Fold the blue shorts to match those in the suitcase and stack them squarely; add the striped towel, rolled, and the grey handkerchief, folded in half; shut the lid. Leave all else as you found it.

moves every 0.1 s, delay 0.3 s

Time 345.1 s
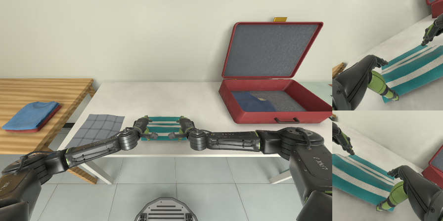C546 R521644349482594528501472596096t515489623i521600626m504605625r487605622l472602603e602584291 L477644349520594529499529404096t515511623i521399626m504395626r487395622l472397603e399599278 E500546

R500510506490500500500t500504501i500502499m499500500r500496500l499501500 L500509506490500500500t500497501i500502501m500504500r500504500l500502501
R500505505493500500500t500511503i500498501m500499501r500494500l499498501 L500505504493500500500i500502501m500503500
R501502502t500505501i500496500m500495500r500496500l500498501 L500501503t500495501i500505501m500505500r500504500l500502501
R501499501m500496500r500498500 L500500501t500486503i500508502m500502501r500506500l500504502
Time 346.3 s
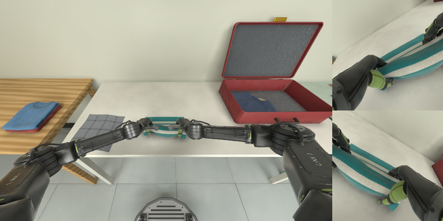C546 R521653353481598510501490599057t516517627i521586627m504594626r488594622l472596607e598583295 L477652353519598510499511401032t517464623i520423627m504411626r488406622l472405607e403598283 E500546

Rt499504497i500487497m500485498r499480500l500480502 L500498500t498520503i501493501m500498501r500508500l500504500
R500498499t499496501i500495499m500497500r500488500l500490501 L500497500501500500500t499520500i501489500m500494500r500499500l500499500
Rt498489502i500502500m500502500r500499500l501500500 Lt500506500i500497500m500499500r500501500l500501500
R500497499t498477503i500514501m500512501r500512500l501512499 L500498499t500502500i500498500r500498500
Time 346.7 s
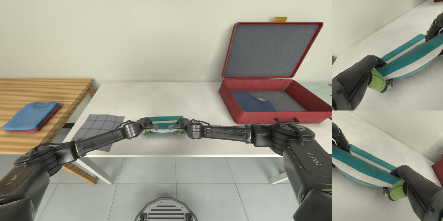C546 R521652353482598511501489599019t518538621i521571625m504575625r488583622l472584609e598583295 L477652354519598510499511401038t516476624i521424625m504421625r488415622l472413610e403598284 E500546

R500497499501500500500t498486502i500507501m500505501r500505500l500505499 L500498499r500504500l500504500
Rt499488501i500507500m500505501r500505500l500505499 L500497499t501486499i500507500m500504500r500506500l500506500
R500498499t500499500i500499500m500498500r500498500l500499500 L500496499501500500500t502472496i499514499m500508499r500505500
R500497499 L500496499t503462490i499520497m500512498r500504500l500504500
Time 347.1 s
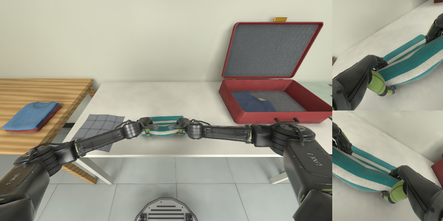C546 R521652353481598511501489599037t516523624i521574626m504576625r487576622l473579610e598583295 L477652354519598511499511401061t515492625i521415626m504416625r488416622l472414610e403598284 E500546

R500496499t500505500i500495500m500496500r500496500l500496500 L500497499t502468489i499520495m500514497r500508500l500507500
R500496499501500500500t501514498i500494499m500497499r500494500l500494500e500496502 L500497499t501485495i500513497m500511498r500511500l500510500
R500496499t502527493i499487497m501493498r500494500l500494500 L500497499501500500500t500493498i500510498m500508499r500509500l500509500
R500497499501500500500t503536488i499482495m501489497r500494499l500494500 L500497499t500498500i500507499m500504500r500504500l500503500
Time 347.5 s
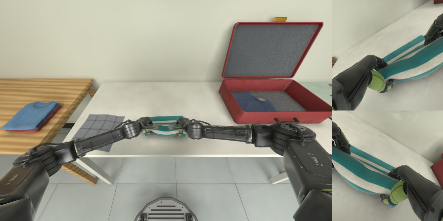C546 R521651353481598512501488599048t515515625i521578626m504578626r487578622l473581609e598583294 L477650354519597512499512401019t517462620i520430624m504426624r488422622l472421610e403597284 E500546

R500497499i500485496m500490498r500495499l500495500 L500497499501500500500t499507502i500502500m500501500r500499500l500499500
R500497499501500500500t501516495i500488498r500495500l500495500 L500497499502500500500t498513503i500498501m500498501r500497500l500497500
R501496499502500500500m500494500r500495500l500495500 L500497498t499507502i500497501r500502500l500501500
R501496498503500500500t501516494i500487497m500493499r500495500l500496500 L500496498502500500500t500495500i500502500m500501500r500504500l500504500
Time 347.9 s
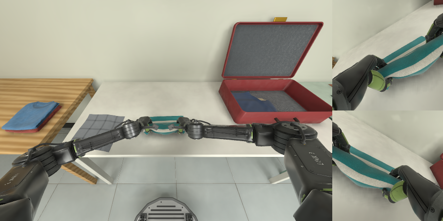C546 R521650353482597513501487599017t517537621i520568624m504570624r487571622l472573609e599582295 L477649354519597513499513401018t517465621i521431624m504431624r488431622l472430610e403597283 E500546

R500496498503500500500t501517494i500486497m500493499r500495500l500496500 L500496498503500500500t501483496i500508498m500504499
R500496498502500500500t501516494 L500496498503500500500t502472490i500515496m500508498
R500497498502500500500t500515495i499488497r500496500l500497500 L500497498t503471487i500517495m500509497r500502500l501502499
Rt499512496i499490497 L500498498501500500500t503477490i500515496r500503500
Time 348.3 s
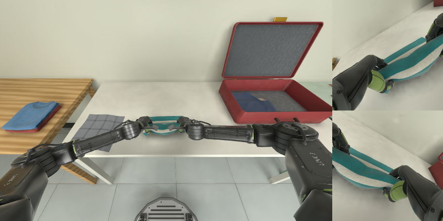C546 R522649353482597516501484599016t517536622i521568625m504567624r487567622l472568609e599582294 L477648354519597515499516401028t516473624i521429625m504430625r488432622l472430610e402598283 E500546

Rt499509498i500492498m501496499r500497499l500498500 Lt502481492i499513496m500506498l500502500
Rt499505499i500493499m501497500 Lt502485494i499511497m500505499r500503499
Rt498504499i500495499m500498500 Lt501489496i500509498m500504499r500503499l500502500
R500498499t498502500i500495499r500498500 Lt501493498i500507499m500503500
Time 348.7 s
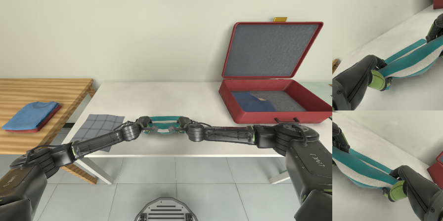C546 R521648353482597518501482598016t517535622i521567625m504566625r487564622l472564609e600582294 L477648353519596518499518402013t516462622i521434624m504434624r488434622l473434609e402598282 E500546

Rt498501500i500496499 Lt500496499i500505499
Rt498501500m500499500 Lt500498500i500504499m500502500r500503500
Rr501498499l500499500 Ll500501500
Rt498502500i500497500 Lt500498500i500503500
Rt499501500i500498500 Lt500499500i500502500m500501500
Lt499499500
Ri500497499r500498500l501499500
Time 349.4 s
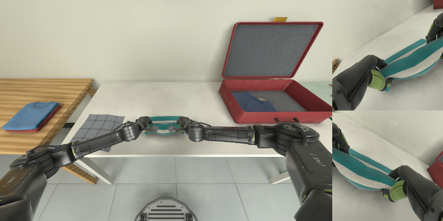C546 R521648353482597518501482598022t516529625i521567626m504565625r488561621l472562609e600582294 L477648353519596518499518402020t516468624i521433626m504434625r487438622l472437609e402598282 E500546

R500498498498500500500r500499500 L500497499498500500500t500496499i500504499m501502499
R500495496493500500500r500501500l500502500 L500495496493500500500l500501500
R500492494489500501500t499504499r500499500l500501500 L500493494489500500500t500491498i500505499m500503499e499486511
R500492493488499501500t500512497i500494499m500497499 L500493494488501500500t501485495i499508498m500504499
R500494492488499500500t501520494i500490497m501495498l500499500 L499494494487500500500t501479493i499511497m500505499
R500496493487500500500t501521493i500489497m501495498 L499496494487500500500t501482493r500502500
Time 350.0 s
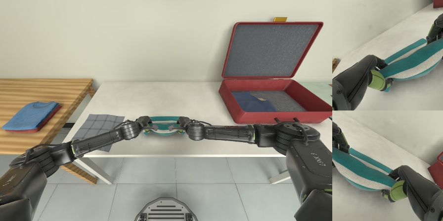C546 R521647352481598511501489599022t516528625i521566625m504565625r488561622l472563609e600579295 L477647352519597511499512401019t516468624i521434625m504435625r487438622l472437609e401595284 E500546

R499496493487500500500t501518494i499491498m500496499l500499500 L500496494487500500500t501484495i500508498
R500496494488500500500t500516494i499493498e496488506 L500496494488500500500t501486495i500507498l500501500
R500496494488500500500t500515495 L500496493488501500500t501488496i500506498m500503499r500502499
R501497493487500500500t500513496i500494498r500498500l500499500 L500497494487500501500t501490497i500505499
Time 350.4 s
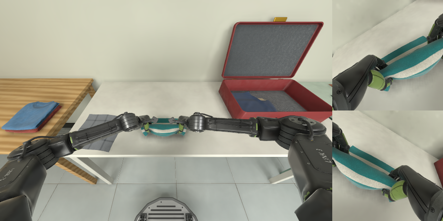C546 R521645348480598493501508600016t516532624i521563625m504563624r488561622l472562609e599575297 L477645349519598493499493400014t515465624i521436625m504436625r487438622l472438609e402591288 E500546

R500497493487500500500t500511497i500494499m500498500 L500498494487500501500t500492498i500504500m500501500
R500498493488499500500i500495499 L500497494488500500500t500492498i500503500
R500498493488499500500t500510497 L500498493488500500500t500493498
R500498492487500500500t500508498i500496500 L500498492487500500500t500494498i500503499r500501500l500501500
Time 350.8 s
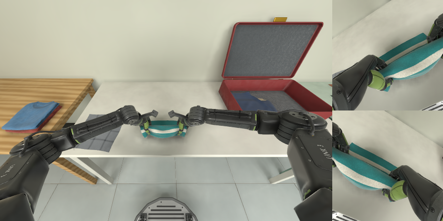C546 R521644345480595475501526597015t516533624i521564625m504562624r488560622l472561609e597571299 L477644346519595474499474404015t516467624i521436625m504437624r487440622l472438609e405589291 E500546

R500498492487500500500t500506499m500499500 L500498492487500500500t500495499i500502500
R500498492488500500500t500505499i500497500l500499500 L500498492488501500500t500496499
R501499493488500500500r500498500 L500499492488501500500i500501500r500501500
R501500494488500500500t500505499l500499500 L499499494488500501500t500496499
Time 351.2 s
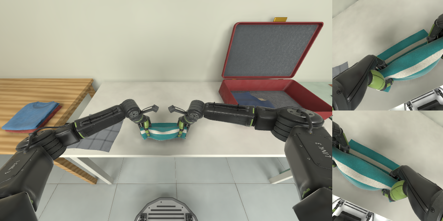C546 R521644341480588457501544590016t516532624i521564626m504562625r488559622l472561609e595571300 L477643342519588457499456410017t515468625i521436625m504437625r487440622l472439609e407588294 E500546

R500500496488500500500 L500499496488500501500
R500500499488499499500t499504499 L500500499488500500500t500496499m500500501
R501501501487499499500l500499500 L500500501487500500500
R500501502488500500500i500498499 L500501502488500500500t500497499
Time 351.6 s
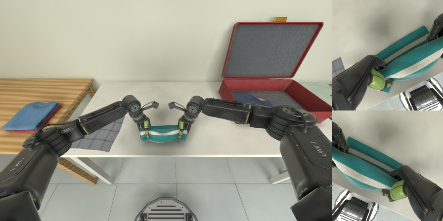C546 R521643338480579442500559580017t516531625i521564626m504562625r488558622l472560609e592572302 L477643339519579441499440420018t515469625i521435626m504437625r487440622l472439609e411587296 E500546

R500501504488500500500t500504499 L500501503488500500500r500501500
R500502505488500500500 L500501504488500501500m500501499
R500503506489500500500 L500502506489500501500
R500504508492500500500 L500504508492500500500
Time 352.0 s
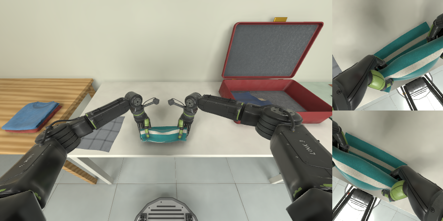C546 R521644338480567428500573568017t515530625i521564626m504562625r488558622l472559609e584575304 L477643339519566427499426432019t515470625i521435626m504436626r487441622l472439609e419587300 E500546

R500505510495500500500 L500505509495500500500
R500505511496500500500 L500505510497500501500t500496499
R501504508497500500500 L500503507498501501500
L500501502499501500500
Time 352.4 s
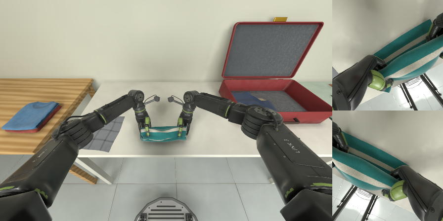C546 R521645341480555419500583556017t515531625i521564625m504562625r488558622l472559609e574577306 L477645342519554418499417444019t515470625i521435626m504437625r487441622l472439609e429586304 E500546

L500499499500500500500t500495499
hold
hold
R500501505t500503499 L499501505
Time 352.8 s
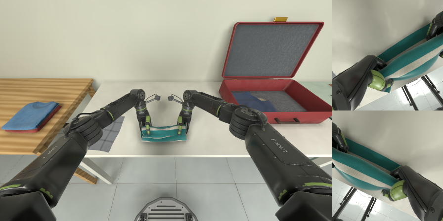C546 R521647344480552417500585553017t515531625i521564625m504562625r488558622l472559609e569578307 L477646345518552416499415447019t515470625i521435626m504437625r487441622l472439609e434586305 E500546

R500503511501500499500t500502499i500499500m500501500r500501500l500502500 L499503510501499500500t500497499m500500501r500499500l500499500
R500502512502500499500t500499499i500501500m500503500r500505500l500506500 L500502512503499500500t500500499i500499500m500498501r500496500l500495500
R500500511505500500500t500496500i500503500m500506500r500508499l500510500 L499500511505500500500t500505500i500497500m500496500r500491500l500491500
R500499510509500500500t500496500i500504500r500509499 L500499510508500500500t500505500i500497500m500496500r500492500l500491500
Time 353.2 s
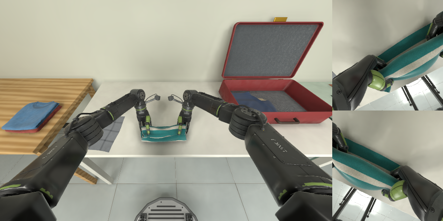C546 R521647346480552417500585553018t515530625i521564625m504562625r488558622l472559609e564579308 L477647347519552417499415447018t515469625i521435626m504437625r487441622l472439609e437585306 E500546

R501499510512500500500t500495500i500504500m500505500r500508500l501508500 L501499509511500500500t500505500i499496500m500496500r500493500l500493500
R501498509512500500500i500503500e515492501 L501498509512500500500
R500498508512500500500t500497500i500503500m500505501r500504500l500504500 L500498508512500500500t500503500m500497500r500497500l500497500
R500498509513500500500i500501500m500505501r500502500 L499499508513500500500e484499498
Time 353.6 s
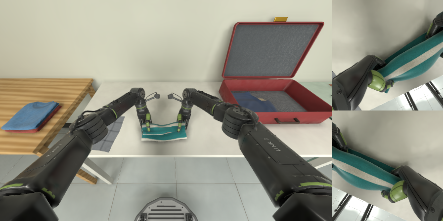C546 R521648352481560422501579561026t515526625i521569626m504567625r488567621l472569609e566578308 L477648352519560422500421439027t515474625i521432626m504432626r487432622l472430609e436584306 E500546

R500498508513500500500t500498500i500501500m501505500r500502500l500502500 L500499508513500500500t500502500i500499500m500498500r500498500l500498500
R500498507513500500500 L500497507513500500500
R500498506512501500500t500498500i500502500m500502500r500502500l500502500 L500498506512500499500t500502500i500498500m500498500r500498500l501498500
R500498505512501500500m499500500r500502500 L500498506512499499500
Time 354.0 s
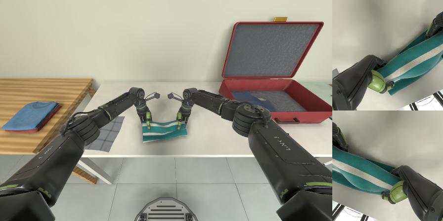C546 R521648356481572433500568573033t515523625i521572626m504571625r488571622l472573609e571575308 L477648356518572433499432427033t515477625i521429626m504429626r487428622l472426609e430584305 E500546

R500498505512500500500t500497500i500503500m499501500r500503500l500503500 L500498505512499500500t500503500i500497500m500497500r500497500l500497500
R500498505512500500500m500501500 L500499505512500500500
R500497505513500500500t500496500i500503500m500503500r500503500l500503500 L500498505512500500500t500503500i500497500m500497500r500497500l500497500
R500497505513500500500 L500497504513500500500
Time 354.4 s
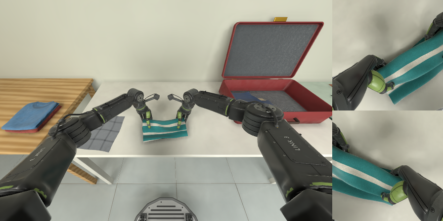C546 R521648360481583448501553585038t515521624i521573626m504574625r487573622l472576610e578573307 L477648361519583447499447415037t515479625i521427626m504427626r487426622l473424609e423585303 E500546

R501497504512500500500t500496500i500503500m500504500r500504500l500504500 L501497504512500500500t500504500i500496500m500496500r500496500l500496500
R500497504510500501500 L501497504510500500500
R500496504509500501500t500496500i500504500m500504500r500505500l500504500 L500496504509500500500t500504500i500496500m500496500r500496500l500496500
R500495503508500500500r500503500e504496499 L500495503509500500500t500504500l500497500
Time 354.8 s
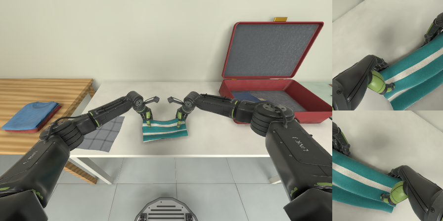C546 R521648364482592466501534594045t515517624i521577626m504577625r487577622l472579610e584571305 L477648364519592466499466406044t515483625i521423626m504423626r487423622l473421609e417586299 E500546

R500492501508500500500t500496500i500504500m500503500r500503500l500503500e504495500 L500493502508500500500t500504500i500497500m500497500r501497500l500497500
R500489500508500500500e506494499 L499489500508500500500
R501487498508500500500i500502500m500502500r500502500l500502500 L500486498508500499500t500502500i500497500m500498500r500498500l500498500e490496497
R500485497508500500500 L500485497508500499500
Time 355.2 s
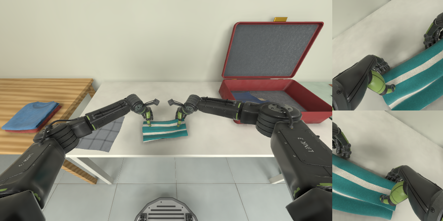C546 R521647367481596479500521598054t514513624i521581626m504582625r487582622l472584610e587570304 L477647367519596479499479402053t515488625i521419626m504419626r487418622l472416609e414587298 E500546

R500485497507500500500t501498500i500502500m500502500r500502500l500501500 L500485497507500500500t501502500m500498500r500498500l500499500
R500485497507500500500 L500486497506500500500
R500486497506500500500 L501486497506500500500t500501500
R500491498 L500491497
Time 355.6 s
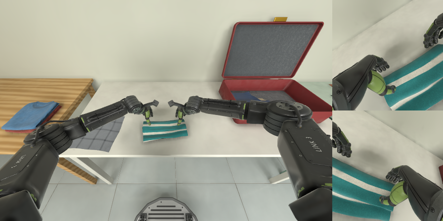C546 R521641367481598491500509600058t514510625i521583626m504584625r487584622l472587610e591567303 L477641367519598491499491400058t515490625i521416626m504417626r487416622l472413609e409585296 E500546

R500497499501500500500
hold
hold
R500499498
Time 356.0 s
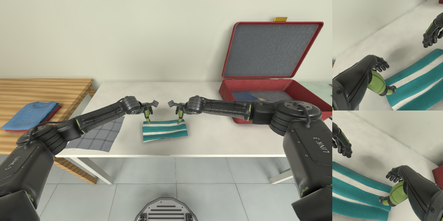C546 R521637367481598498500503600061t515509625i521585626m504585625r487585622l472587610e593567302 L477637366519598497499497400060t515491625i521416626m504415626r488415622l472413609e407585295 E500546

hold
R501502500t500499500m500501500r500501500l501501500 L501502499t500501500i500498500m500499500r500499500l500499500
R501508502498500500500 L501508498499500500500
R500513503497500500500t500499500i500501500m500501500r500502500l500501500 L501513497498500500500t500502500m500498500r500498500l501499500
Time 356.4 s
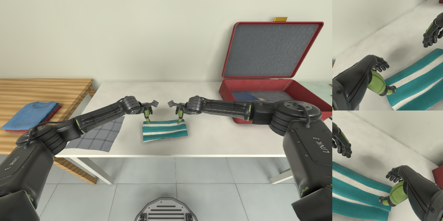C546 R521637366481598498500502600061t515509625i521585626m504585625r487585622l472587610e593567302 L477637366519598497499497400060t515491625i521416626m504415626r488415622l472413609e407585295 E500546

R500514503498501501500t500499500r500501500 L501514497498500500500t500501500l501499500
R500514502498501501500t500499500i500502500m500501500r500501500l500501500e493505502 L500514498498500500500t500501500
R500513501497500500500 L500514499498500500500
R500512501497500500500t500503500i500499500m500499500r500499500l500499500 L501513500497500500500t500498500m500501500r500501500l500501500
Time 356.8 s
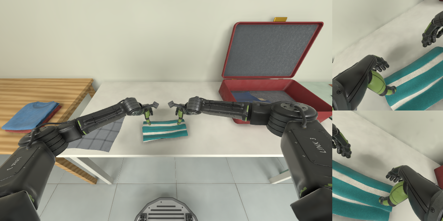C546 R521641367481598495500505600063t515508625i521585626m504586625r487587622l472588609e591569303 L477641366519598495499495400063t515492625i521414626m504414626r488413622l472412609e409587295 E500546

R500514501497500500500t500509500i499496500m500497500 L501513500496500500500t501491500i500503500m500503499
R500511500498500500500t500503500m500496500r500496500l500498499 L500510500t500496500m500504500r500504500l500504500
R500505498t500505500m500498500r500493500l500497499 L500505498m500503500
R501500497t501514498i500493499m500495499r500493500l500495499 L500501497500500500500i500499500m501500500r500506500l500505500
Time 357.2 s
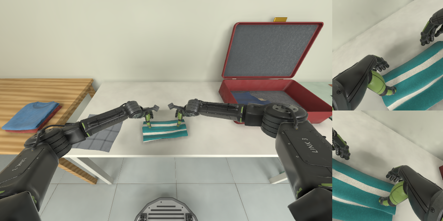C546 R521648368481598491501510600062t515509625i521586626m504586625r487587622l473586610e588572304 L477648366519598491499491400062t515492625i521414626m504414626r488413622l473412609e411589295 E500546

R501500497t500504500i500498500m500498500r500495500 L500500497t500491499i500503499m500502499r500505500l500504500
R501500497t501516497i500490499m500493499r500495500l500496500 L500500496t500497500m500505500
R500500496t502526493i500484498m500490499r500495500l500495500 L500500496t500498500i500505500
R500500496t502529491i500482497m501489498r500495500l500495500 L500499496t500498500i500505500m500505500r500504500l500503500
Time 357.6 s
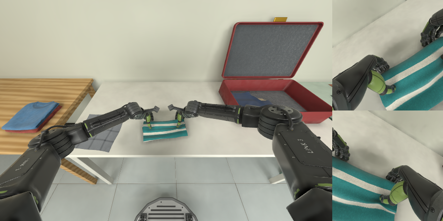C546 R521650368481598489501511599046t516519624i521579625m504581625r487579622l473581609e588573303 L477650365519598489499489401056t515487625i521416626m504417625r488419622l473417609e411590295 E500546

R500500496t501518495m500491499r500493500l500493500 L500500496t500495500i500503500m500501500r500505500l500505500
R501500495t499504500i500494499m500494500r500492500l500493500 L500500496t501481497i500509499m500505499r500505499l500505500
R501501495t499498502i500496500r500493500l500493500 L500500495t502468491i500516497m500509498r500504499l500504500
R500501495t498497502i500497500l500496500 L500499496t503466488i500519496m500512497r500505500l500504500
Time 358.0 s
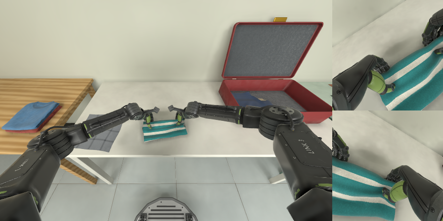C546 R521650367480597489501511599013t518540619i521566624m504571624r487574622l473575609e589573303 L477650364519598489499489401044t516482624i521423625m504423625r488423622l473421609e411590294 E500546

R500501495t498493502i500500501m500500501r500500499l500501500 L499500497t502475490i500515496m500511498r500506500l500506500
R500501496t498490503i500501501m500500501r500501500 L499500497i500514496m500509498r500507500l500507500
R500501496t498489503i500502501m500500501r500502500 L500500496t500485494i500512497m500508499r500506500l500506500
R500500495t499498501i500498499r500495500l500495500 L500499496t501481491i499515496m500509498r500505500l500504500
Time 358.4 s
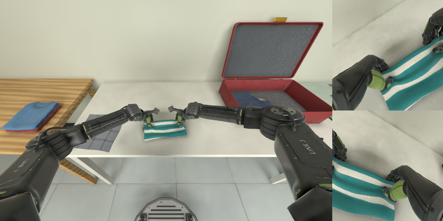C546 R521650366480598490501511599014t517538621i521566625m504567624r487566622l473568609e589573303 L477650363519598489499489401012t518460620i521434624m504431624r488429622l473427609e410590294 E500546

R500500495t500511498i500492498m500496499r500494500l500494500 L500499496r500505500l500503500
R500500495t501522492i500486496m500493497 L500499496t501478489i499516495m501509497l500503500
R501500496t502530486i499483494m501491496r500497500l500498500 L500500496t501477489i500517495m501509497r500504500e499498501
R501500497t502527487i499484494m501492497r500497500l500498500 L500500496m501509497l500502500
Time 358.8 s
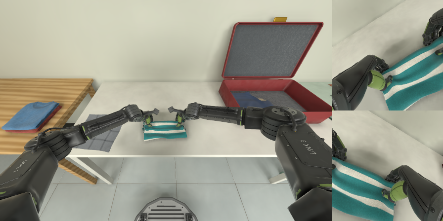C546 R521650365480597489501511599021t516531623i521567625m504568626r487567622l472568609e590573303 L477650362519598489499489401011t518460621i521435624m504434624r488434622l473434609e409590293 E500546

R501500497 L500499497t501476489i500518495m500510497r500504499
R501499497m500492498r500497500l500498500 L500499497i499518494l500502500
R500500497t502525487i499483494r500497499l500498500 Lt501475488i499519494m500511497r500504499l500502500
Rt502523489i499484495 Li499518494r500505499l500502500
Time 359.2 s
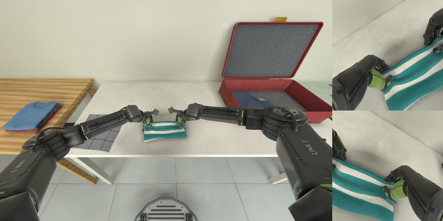C546 R521650363480598490501511599007t517540621i521561624m504564624r487562622l472563609e590573302 L477650361519598489499489401009t518460621i521436625m504436625r487437622l472437609e408590293 E500546

Rt502521490r500497499l500498500 Lt500477489i499517494l500502500
Rt502519491i500486495m500493498 Lt500480492i499516495m501509497l500502500
Rt501517493i500487496m500494498r501497500 Lt500483493i500514496m501508497
Rt501514495i500489497m500495499l500499500 Lt499485494i500513496m500507497r501504499
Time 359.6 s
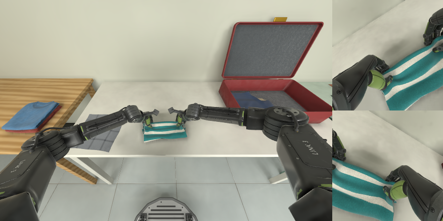C546 R521650363480598490501511599006t516540622i520561625m504562624r487560622l472560609e591573302 L477650360519598489499489401009t518461622i520436625m504437626r487439622l472440609e408590293 E500546

R500497499501500500500t500511496i500491497 L500497500501500500500t499488496i500511497
R501492502503500500500t500509497i500491498m501496499r500497499l500499500 L500491502504500500500t498490497i500510497m500506498
R501488505505500499500t500507498i500493498e501494501 L499487504505499501500t498491497i500509497
R500487508506500499500t499505498i500494498m500497499e499493502 L499486505506499501500t498491497m501505498l500501500
R500488509506499500500t499504499i500495498m500498499 L500487505506500500500t498492498i500507498
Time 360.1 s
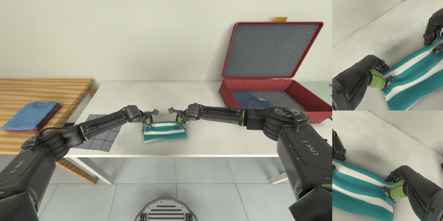C546 R521649363480598491501510600007t517539623i520561625m504562625r488558622l472559609e591573302 L477649360519598490499490400010t518462623i521436626m504438626r487440622l472441609e408589293 E500546

R500490509505499500500t499502500i500496499m500499500 L500489506505500500500t498493498m500504498
R500491510504500500500 L501491507505500500500
R500492511505500500500 L501492507505500500500t498493498
R500494512505500500500t499503499r500498500l500499500 L500494507505500500500i499506499
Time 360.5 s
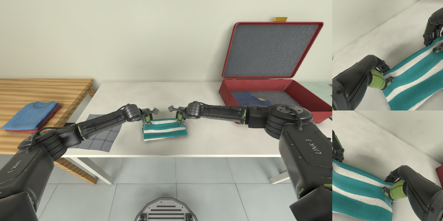C546 R522645367481598499500502600009t517537623i521561625m504562625r487557622l472558609e592571302 L477644363519598498500498400011t518464624i521437625m504438626r488441622l472442609e407589293 E500546

R500496511505500500500t499502499i500498499 L500495507504500500500t498494498
R500497512505500500500t499501500i500498500 L500497508504500500500r500503500
R501499513505501500500t499501500 L501498509505500500500t498495498i500505498m500503499
R501500512504500500500t499501500 L500500508505500500500t498496499i500504499
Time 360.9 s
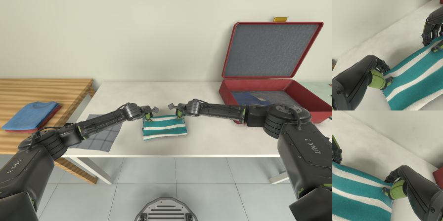C546 R521642373481598505500495600010t517536624i521560625m504562625r487556622l472558609e591570303 L477642367519598505500505400011t518464624i521437626m504438625r488441622l472442609e407588293 E500546

R500501511504500500500l500499500 L500500508505500500500m500502500
R500501512505500500500 L500501508505500500500t498494499
R500502511505500500500 L500503507505500500500
R501502508 L500503505t498495499l500501500
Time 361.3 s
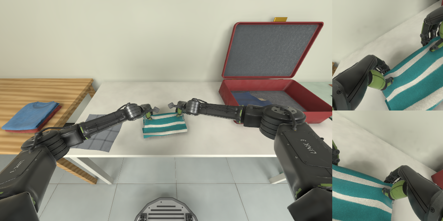C546 R522642379481598512500488599011t516535624i521560626m504561625r487556622l472557609e588573303 L477641372518597512500513401012t518466624i521437626m503439625r487443622l472442609e408590293 E500546

R501501503502500500500 Lt498496499r500502499
Rt499501500e497499502 L500498500501500500500t497497499i500504499
Lt497497499i500503499
Rr500499500 Lt497498499
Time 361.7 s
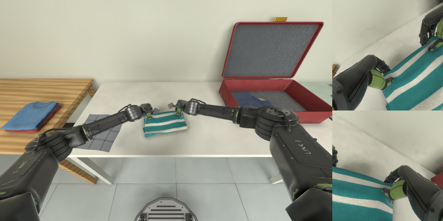C546 R522643383481597517500483599011t516535624i521560626m504561625r487555622l472556609e587575303 L477643374519597516500517401012t518466624i521437626m503439626r487443622l472443609e410591293 E500546

R500499499m500499500
Rt499502499
Rt499504499i500498499m500499500 Lt498495499i500503499
R500497499500501501500t499508498i500496499m500498500 L500498499t499486496i500508498m501504498
R500495498t500514496i500493498m500496499 L499496499t500476491i500513495m501507497
R500491497t501522492i499489496m500494498 L499491499500500499500t502466484i499519493m501510496
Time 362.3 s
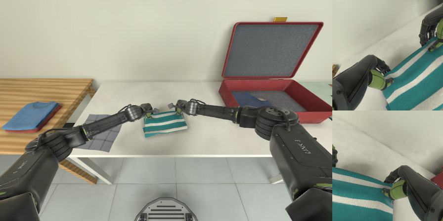C546 R522643383481597517500483598011t516534625i521559626m504561625r487555622l472556609e586574304 L477643374519597517500517402014t517467625i521438626m503439626r487444622l472443609e410591293 E500546

R500485496t502525490i499487495m500493497r500498500l501499500 L500486500t502466483i499519492m500510495
R500479495t501522491 L500480501e498489505
R501475494t501520492i500489496l500499500 L500475501i499519492r500503499l500501500e497486506
R500473493t501519492m500494498l500499500 L500472502m501510496e498486506
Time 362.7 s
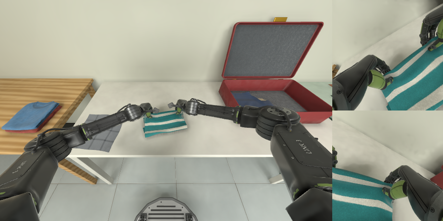C546 R521642383481597517501483598006t516537624i521558625m504559625r487555622l472556609e587573303 L477641374519597517500517402008t517463624i521440625m504440625r487443622l472443609e409591293 E500546

R500472493t501518493 L500472502t502469485i499519493
R501472494i499490497m501495498 L500472502i500518493
R500472495t500517493m501495498e505482500 L500472501t502470486r501504499
R500472496t500517494r500498499 L500471501t502472487i500517494l500501500
